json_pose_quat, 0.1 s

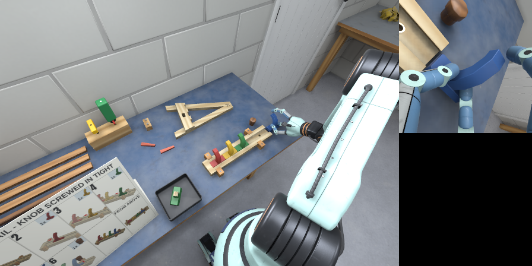R 320 -444 53, 82 6 -57, 30 -90 33, 49, tips 0 -18 147, 54 32 147, -14 9 146. Base. Camera 34 173 760, 49 -30 -82, -51 -86 0
{"arm": {"position": [0.320, -0.444, 0.053], "rotation": [0.078, 0.861, 0.213, 0.456], "gripper": 0.049, "thumb": [0.000, -0.018, 0.147], "index": [0.054, 0.032, 0.147], "middle": [-0.014, 0.009, 0.146]}, "base": [0.000, 0.000, 0.000]}

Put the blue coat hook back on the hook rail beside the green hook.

{"arm": {"position": [0.319, -0.438, 0.053], "rotation": [0.078, 0.860, 0.214, 0.456], "gripper": 0.034, "thumb": [0.000, -0.014, 0.145], "index": [0.054, 0.031, 0.147], "middle": [-0.010, 0.004, 0.144]}}
